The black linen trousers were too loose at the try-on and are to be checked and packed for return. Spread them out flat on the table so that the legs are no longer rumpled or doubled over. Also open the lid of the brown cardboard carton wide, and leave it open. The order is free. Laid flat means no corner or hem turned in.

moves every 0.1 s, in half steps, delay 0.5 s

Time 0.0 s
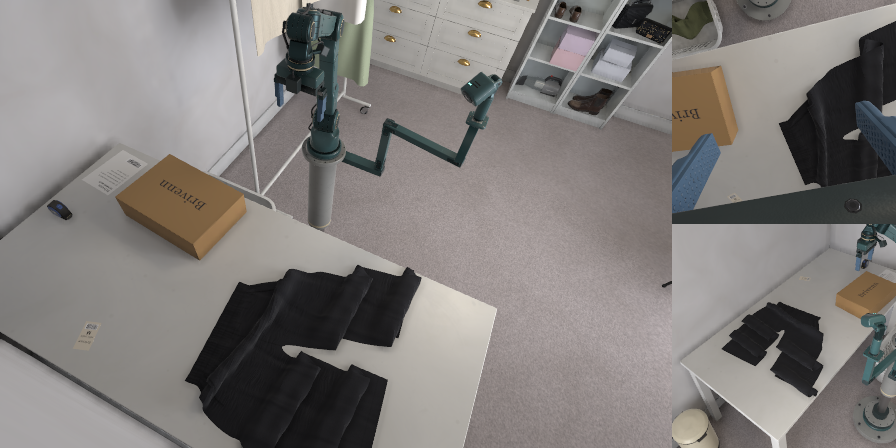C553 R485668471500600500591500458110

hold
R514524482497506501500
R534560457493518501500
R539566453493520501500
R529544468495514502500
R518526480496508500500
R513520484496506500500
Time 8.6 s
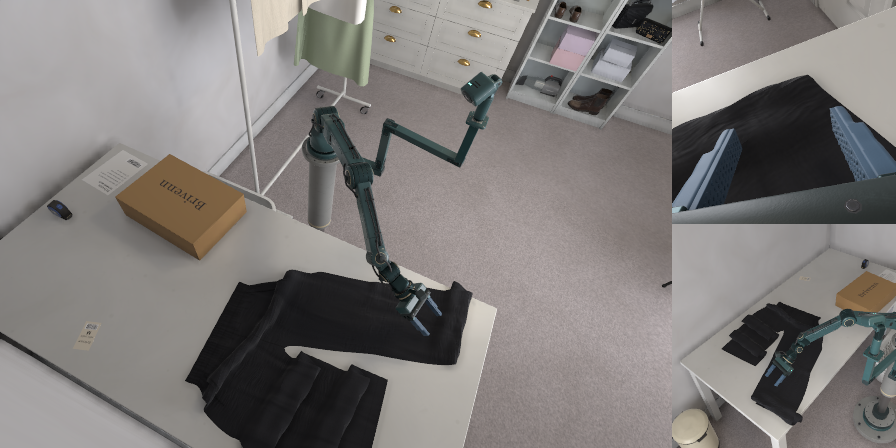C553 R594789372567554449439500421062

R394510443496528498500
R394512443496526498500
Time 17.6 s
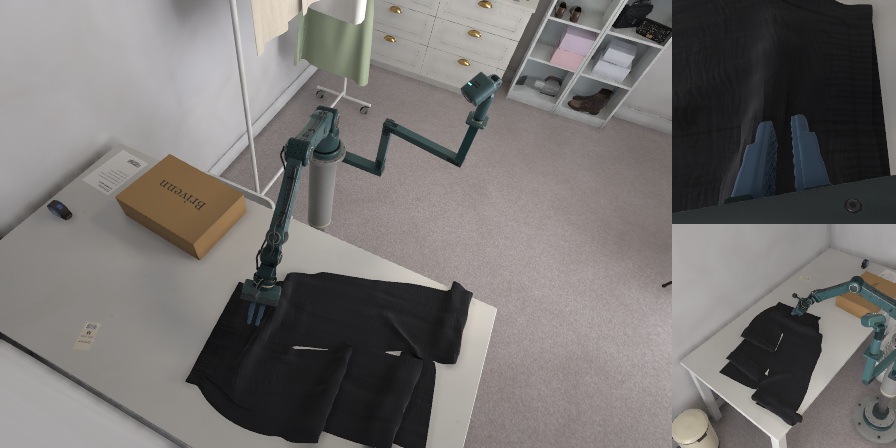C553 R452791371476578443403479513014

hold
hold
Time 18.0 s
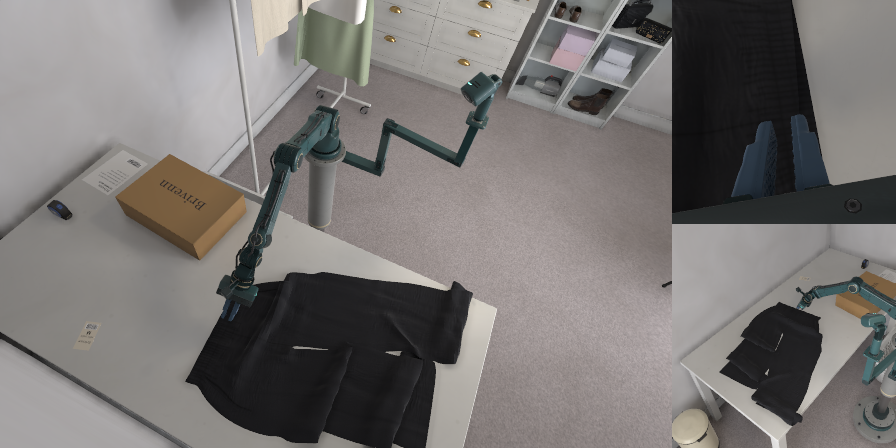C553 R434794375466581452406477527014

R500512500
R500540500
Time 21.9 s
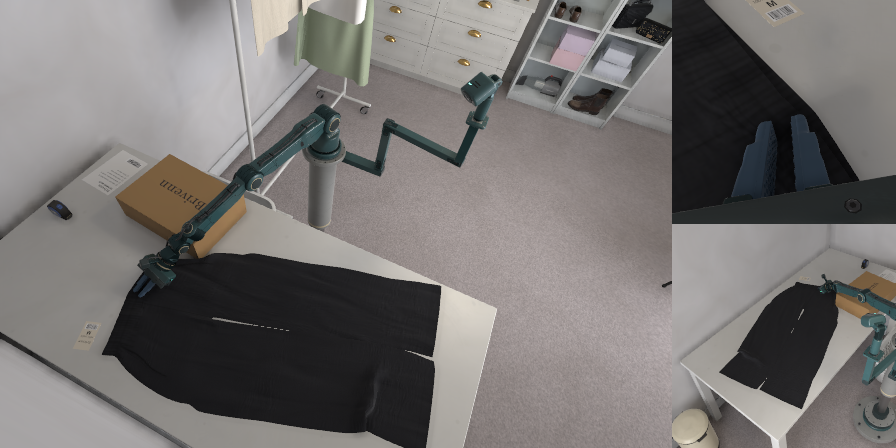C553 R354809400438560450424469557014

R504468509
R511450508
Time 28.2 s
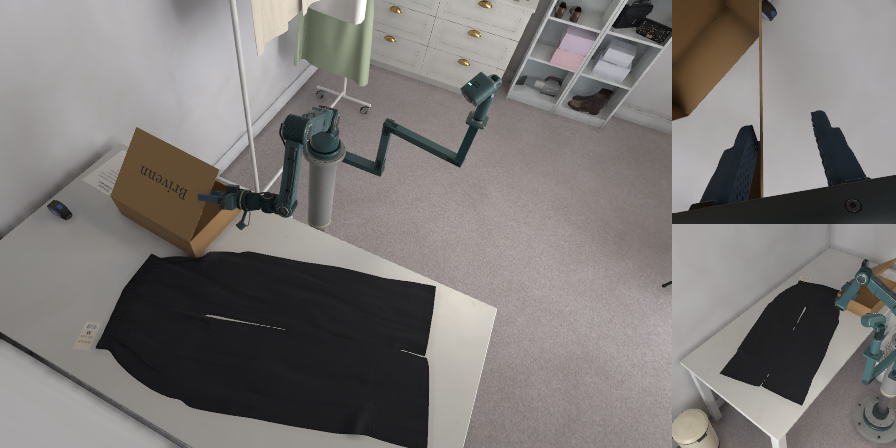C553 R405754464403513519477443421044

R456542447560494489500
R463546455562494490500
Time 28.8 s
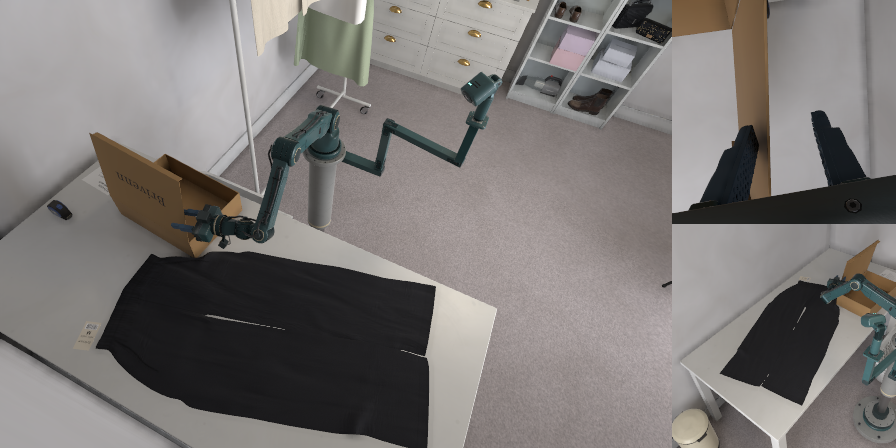C553 R389755440403511520481506402044

R489520483537494499500
hold
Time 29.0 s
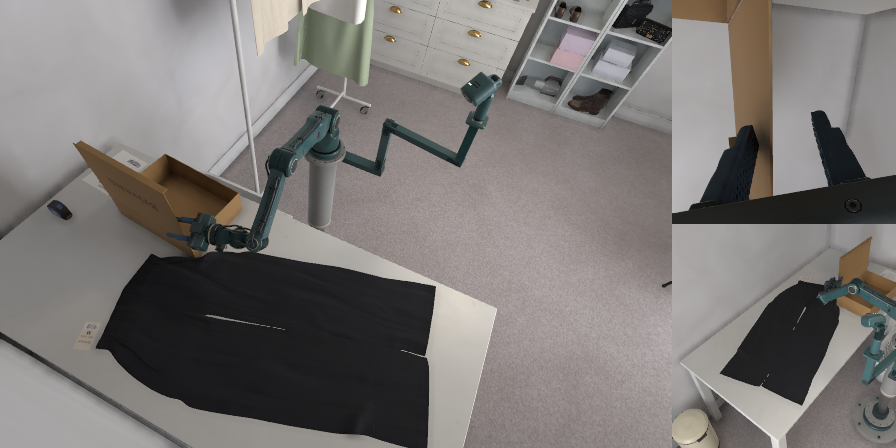C553 R384761434403510521484534407044

hold
hold
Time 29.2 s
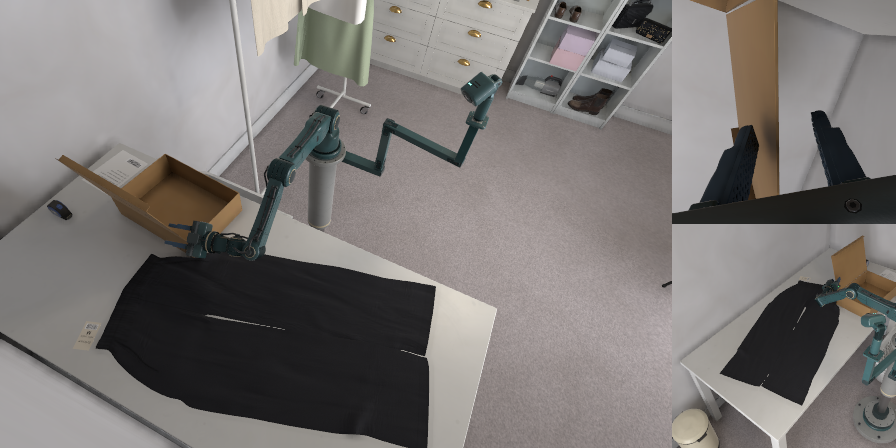C553 R382765432402508521486550414044

hold
R500500500501500498500
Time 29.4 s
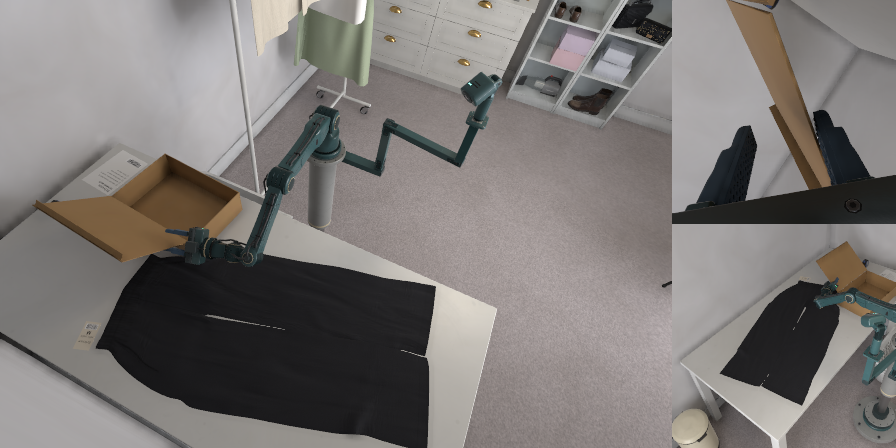C553 R380770428402504519489570429047

hold
R500500500500500500500
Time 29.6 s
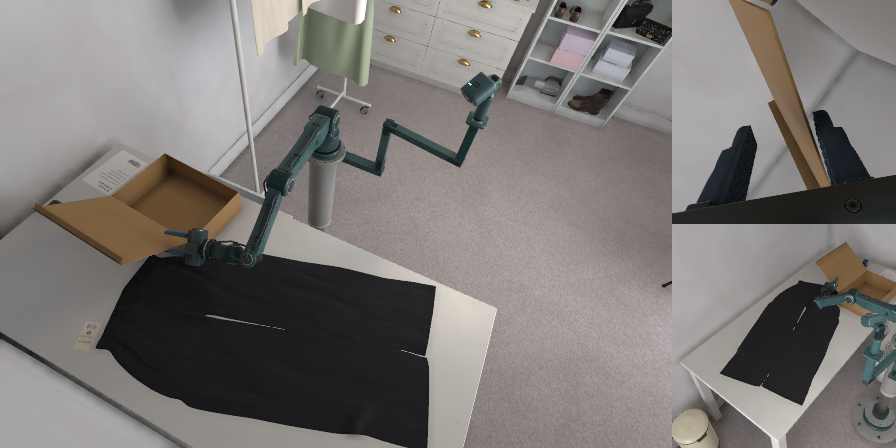C553 R379770428402503518489571431047

hold
R515500492500498500500
R539500478504494497500
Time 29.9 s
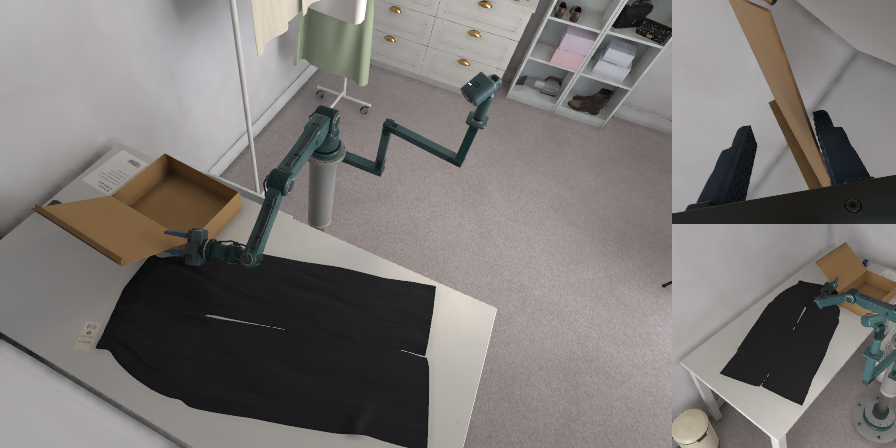C553 R379770428402503518490571430047

R557494469506490497540
R565486471508490498540
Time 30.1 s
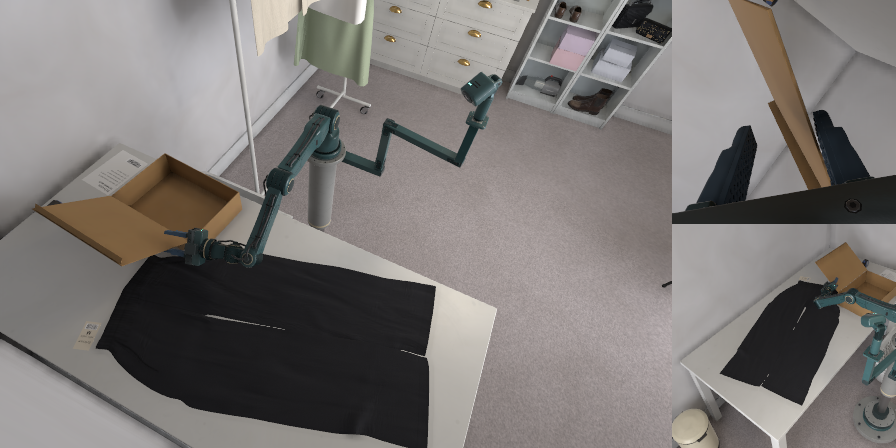C553 R379770428402504518490571431047

R567466486509492496540
R567440506508494493540
R567420520508494493540
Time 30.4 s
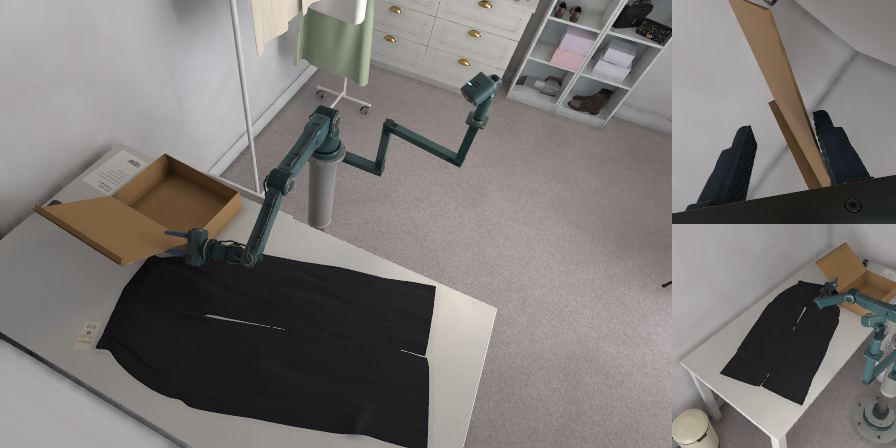C553 R380770428402504518490571431047

R566414524509494491538
R566416524509496491500
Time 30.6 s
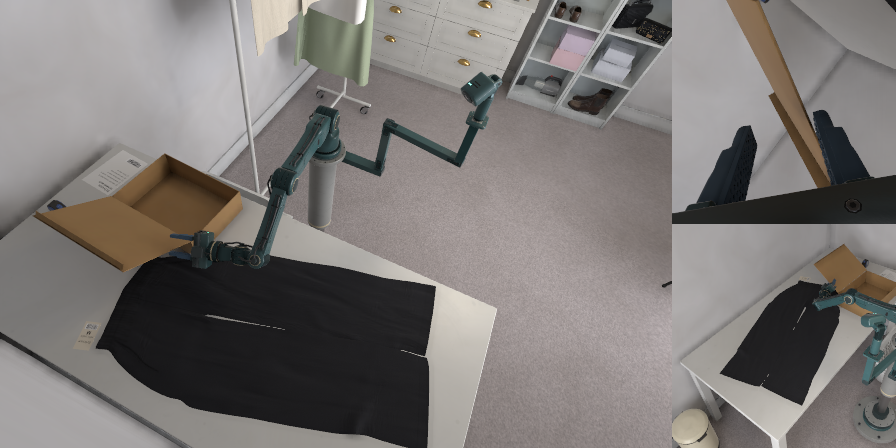C553 R386769424401505514494573432047

R565416523509496491500
R551434518506496494500
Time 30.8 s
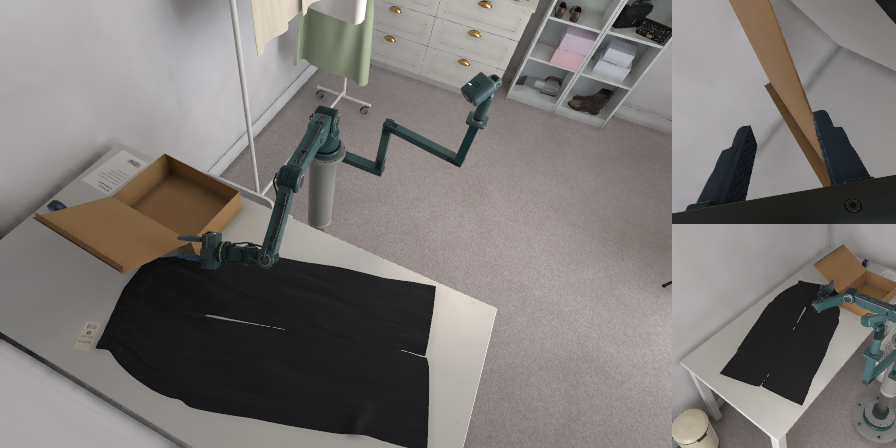C553 R394766422401506511497576435050

R524468511
hold
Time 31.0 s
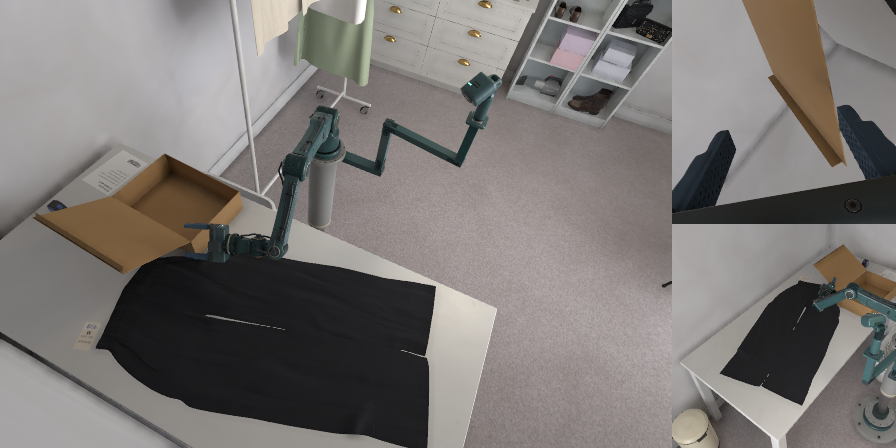C553 R401758424401508509500577437087

R497500501500502500500
hold
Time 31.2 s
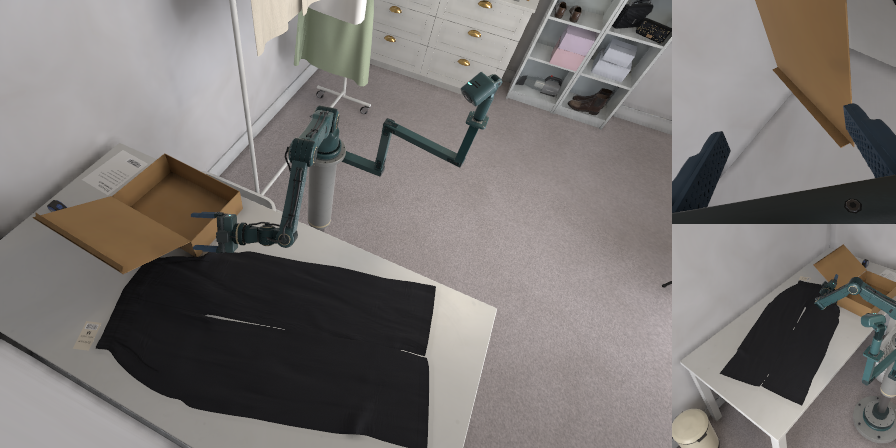C553 R408749427401511507504580440103

R500500500
hold
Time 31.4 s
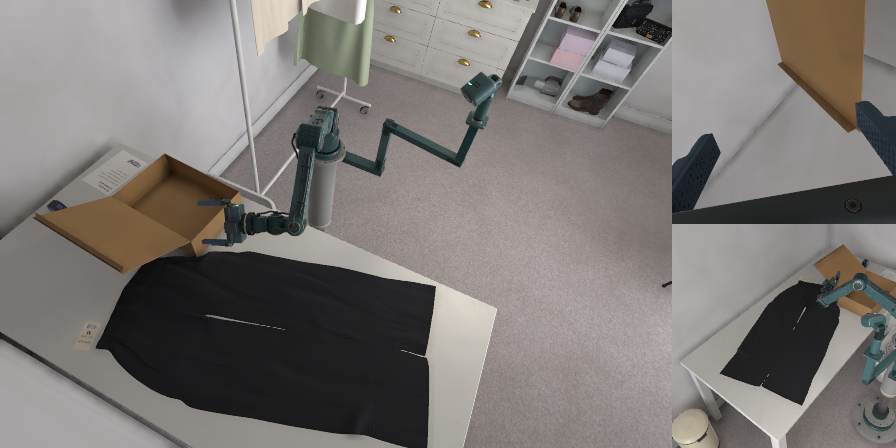C553 R414741429401513506508581442110

hold
hold
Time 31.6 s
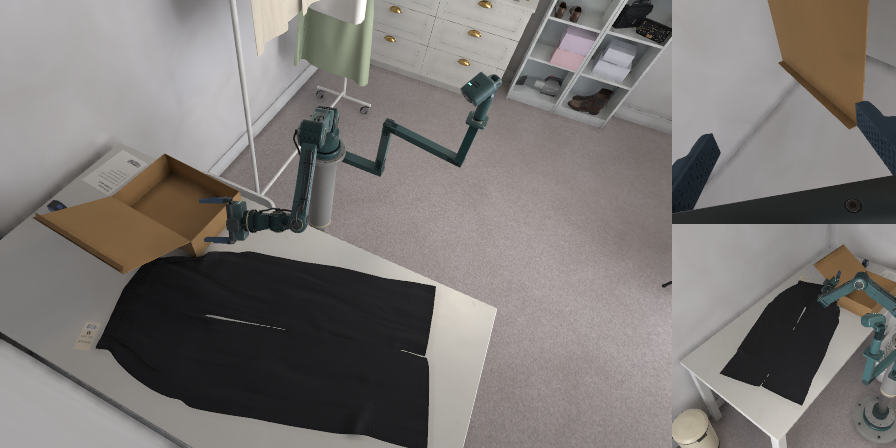C553 R415740429401514506508581442110

hold
hold
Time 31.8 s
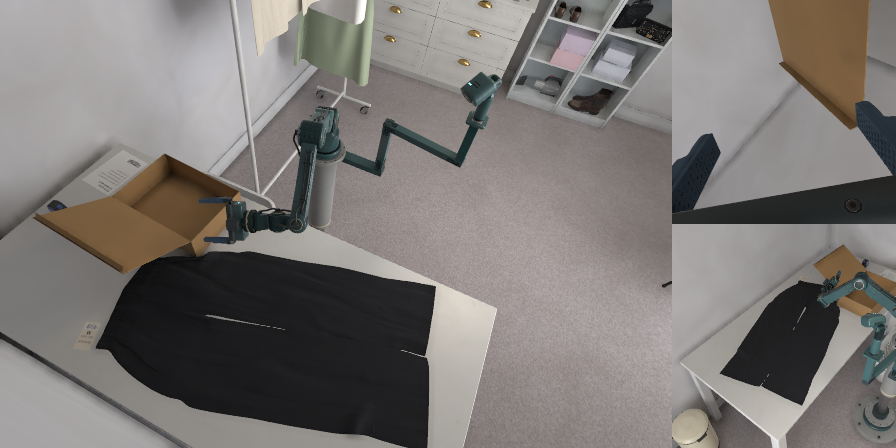C553 R414740429401514506508581442110

hold
hold
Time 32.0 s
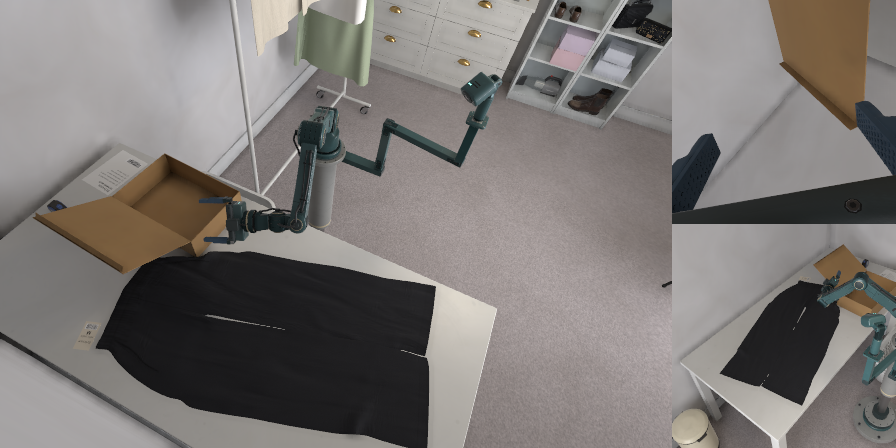C553 R414740429401514506508581442110

hold
hold
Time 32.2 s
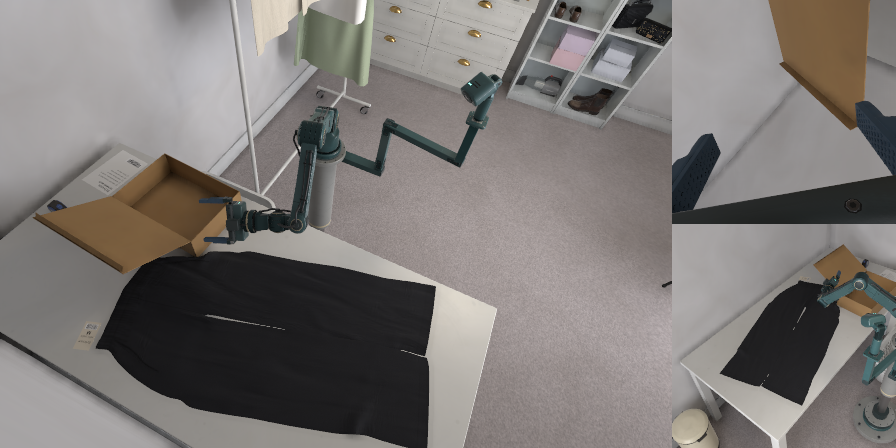C553 R414740429401514506508581442110

hold
hold
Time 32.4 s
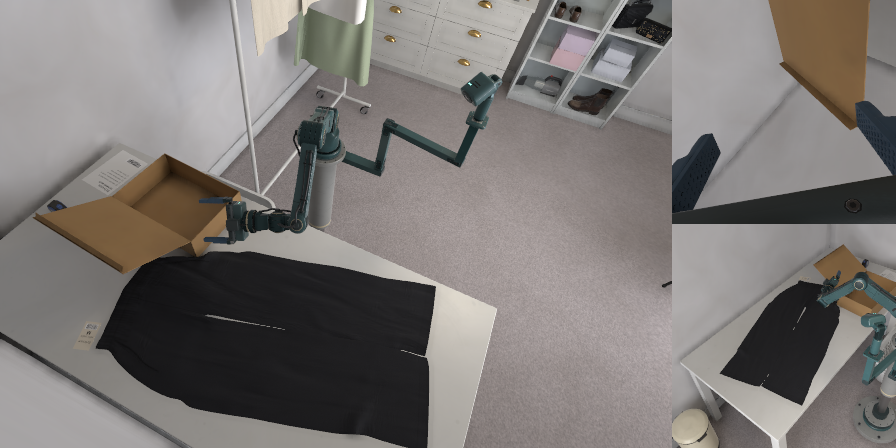C553 R414740429401514506508581442110

done
